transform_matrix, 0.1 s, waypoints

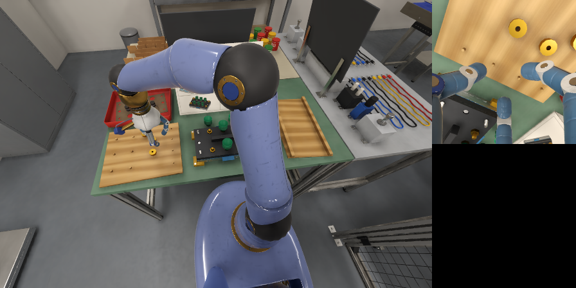R 400 311 123, 1 0 -100, 100 5 1, 43, tips 0 -30 147, 26 14 146, -25 15 146. Base. Head -9 57. Camera 9 141 635, 53 -8 -84, -15 -99 0
matrix: -0.053 0.999 0.007 0.400 0.999 0.053 -0.003 0.311 -0.004 0.007 -1.000 0.123; gripper: 0.043; thumb: 0.000 -0.030 0.147; index: 0.026 0.014 0.146; middle: -0.025 0.015 0.146
base: 0.000 0.000 0.000
head: -0.150 1.001

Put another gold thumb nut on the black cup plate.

matrix: -0.474 0.881 0.007 0.394 0.881 0.474 0.002 0.355 -0.001 0.007 -1.000 0.077; middle: -0.025 0.016 0.146
base: 0.000 -0.001 0.000
head: -0.149 0.999
